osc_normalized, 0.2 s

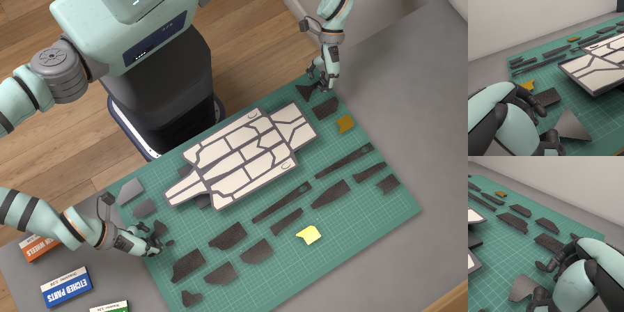R 514 -294 40, -3 50 -87, 100 9 2, 13, tips 14 21 90, 14 58 91, 6 36 62. L 464 275 41, -5 -50 -87, -99 13 -2, 12, tips 15 -23 90, 14 -57 91, 5 -37 62. Base. Camera 698 -192 1016, -21 17 -96, 63 77 0

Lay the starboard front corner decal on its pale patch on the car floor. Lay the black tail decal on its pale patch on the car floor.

[0.000, 0.002, -0.075, 0.000, 0.000, 0.000, 0.67, 0.000, 0.000, 0.000, 0.000, 0.000, 0.000, 0.000, 0.000, 0.000, 0.004, 0.000, -0.076, 0.000, 0.000, 0.000, 0.71, 0.000, 0.000, 0.000, 0.000, 0.000, 0.000, 0.000, 0.000, 0.000, 0.000, 0.000, 0.000]
